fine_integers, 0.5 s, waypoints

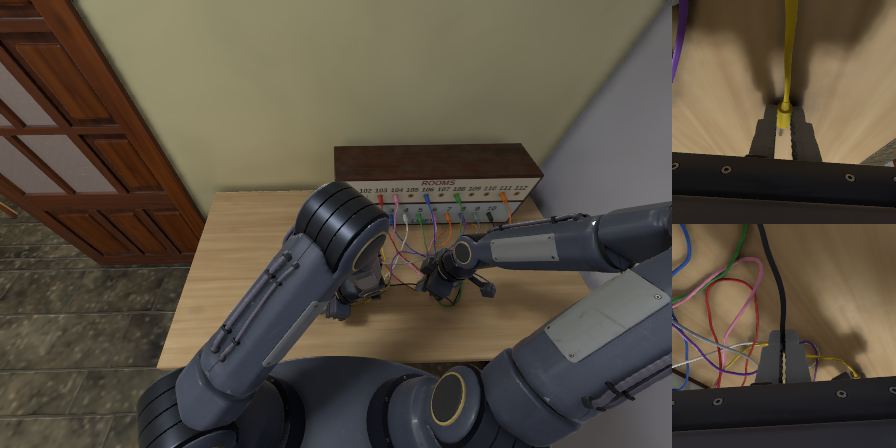R 355 -224 112, 13 23 -96, -88 47 0, 3. L 333 41 17, 2 51 -86, -100 3 0, 13. Base. Head 0 52. Camera 48 -2 772, 61 0 -79, 0 -100 0
35468,-22416,11226,-14916,24942,1967,295,33328,4081,1742,-18916,19445,5093,1271,0,0,0,10,9092

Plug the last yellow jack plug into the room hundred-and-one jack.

35460,-22411,11229,-14916,24944,1964,0,35837,3017,8857,-16864,20982,4530,0,1,0,0,10,9088
